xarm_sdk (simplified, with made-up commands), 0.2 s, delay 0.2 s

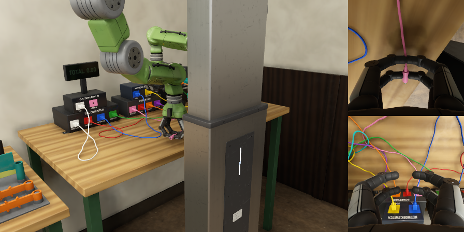R 423 -143 146, 0 0 -100, -2 100 0, 24, tips 18 -20 130, 18 20 130, -18 20 130, -18 -20 131. L 158 -20 21, 0 0 -100, -93 -38 0, 0, tips 19 4 128, 18 -4 128, -18 -11 127, -18 10 127. Base. Camera -698 703 477, 73 -61 -31, -65 -76 -2
right.set_servo_cartesian([423.0, -143.1, 145.8, 179.9, 0.0, -178.9])
right.set_gripper_position(162)
right.move_thumb(18.3, -20.2, 130.5)
right.move_index(18.4, 19.9, 130.2)
right.move_middle(-18.4, 20.1, 130.1)
right.move_ring(-18.4, -19.9, 130.6)
left.set_servo_cartesian([158.1, -20.0, 20.9, 180.0, -0.2, -68.0])
left.set_gripper_position(0)
left.move_thumb(18.8, 4.1, 127.7)
left.move_index(18.4, -4.5, 128.1)
left.move_middle(-18.4, -11.2, 127.1)
left.move_ring(-18.4, 10.2, 127.1)
base.move(0.0, 0.0, 0.0)

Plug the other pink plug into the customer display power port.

right.set_servo_cartesian([423.0, -143.1, 145.7, 179.9, 0.0, -178.9])
right.set_gripper_position(163)
right.move_index(18.4, 20.2, 130.3)
right.move_middle(-18.4, 20.4, 130.2)
right.move_ring(-18.4, -20.4, 130.2)
left.set_servo_cartesian([158.0, -20.4, 26.9, 179.9, 0.0, -67.9])
left.move_thumb(18.8, -19.9, 106.7)
left.move_index(18.4, 29.7, 92.4)
left.move_middle(-18.4, 22.7, 96.9)
left.move_ring(-18.4, -23.5, 95.2)
base.move(-0.1, 0.0, 0.0)
